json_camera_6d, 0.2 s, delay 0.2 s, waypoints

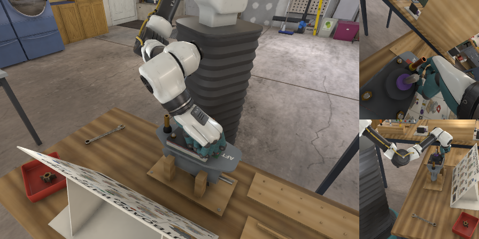R 59 83 503, -1 79 61, 90 27 -33, 1, tips 15 36 106, 21 60 107, 7 43 70, -10 40 62, -21 40 55. Base. Camera 562, 1 -79 -61
{"arm": {"position": [0.059, 0.083, 0.503], "rotation": [0.426, -0.547, 0.721, 0.905, 0.269, -0.330], "gripper": 0.001, "thumb": [0.015, 0.036, 0.106], "index": [0.021, 0.060, 0.107], "middle": [0.007, 0.043, 0.070], "ring": [-0.010, 0.040, 0.062], "little": [-0.021, 0.040, 0.055]}, "base": [0.000, 0.000, 0.000]}

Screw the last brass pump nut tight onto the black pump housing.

{"arm": {"position": [0.061, 0.084, 0.505], "rotation": [-0.093, -0.608, 0.789, 0.996, -0.048, 0.081], "gripper": 0.005, "thumb": [0.017, 0.032, 0.107], "index": [0.019, 0.061, 0.107], "middle": [0.007, 0.043, 0.071], "ring": [-0.010, 0.040, 0.062], "little": [-0.021, 0.039, 0.056]}, "base": [0.000, 0.000, 0.000]}
